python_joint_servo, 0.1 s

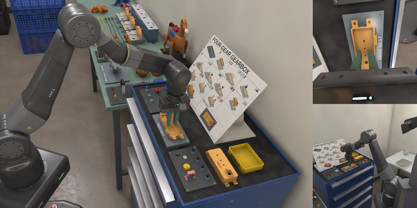R joints -43 44 70 0 66 98, 522 345 45, 0 0 -100, -82 -57 0, 16. Torso joints 499. Base. Camera 658 -455 771, -20 76 -62, 95 29 6
arm.servo_j([-0.754, 0.769, 1.223, 0.000, 1.150, 1.714])
arm.gripper.move(0.016)
torso.move(0.499)
base.move(0.000, 0.000, 0.000)

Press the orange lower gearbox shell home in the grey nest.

arm.gripper.move(0.000)
